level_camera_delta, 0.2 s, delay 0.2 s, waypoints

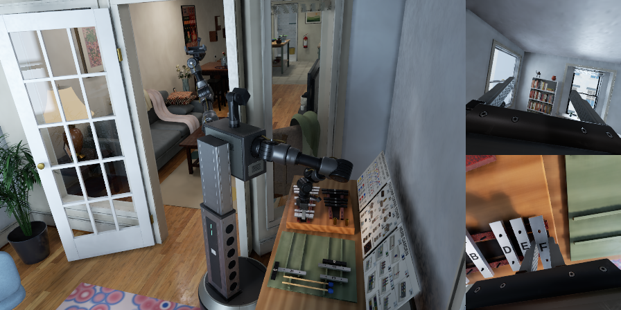R 352 1156 1657, 0 100 0, -24 0 -97, 21. L -265 215 2265, -2 -33 -94, -100 3 1, 110. Base. Camera 1241, -3 40 91, 100 6 0

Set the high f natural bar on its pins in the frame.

R500510500500500500491 L500500501501500500500 B500500500
